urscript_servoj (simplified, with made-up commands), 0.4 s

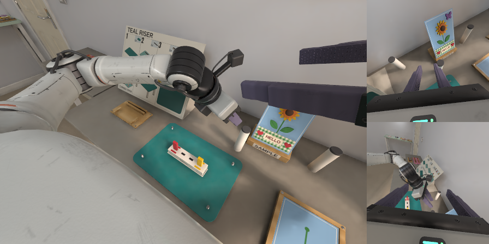R joints 67 21 -31 129 -107 83 15, 394 52 347, 35 84 -42, 93 -34 10, 128. L joints 74 52 -70 130 -123 76 51, 492 124 131, 58 -27 -76, -43 -91 0, 40. Torso joints 376. Base. Camera 134 47 461, 55 41 -73, 59 -81 0
right: servoj([1.1633, 0.3673, -0.5346, 2.2479, -1.8734, 1.4557, 0.2599])
right: rq_move(0)
left: servoj([1.2997, 0.9072, -1.2218, 2.2604, -2.1524, 1.3247, 0.8914])
left: rq_move(176)
set_torso([0.376])
set_base([0.000, 0.000, 0.0000])

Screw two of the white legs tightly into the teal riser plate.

right: servoj([1.1687, 0.3911, -0.5320, 2.2068, -1.8217, 1.4736, 0.1946])
right: rq_move(80)
left: servoj([1.3109, 0.8888, -1.2086, 2.2459, -2.1267, 1.3564, 0.9370])
left: rq_move(156)
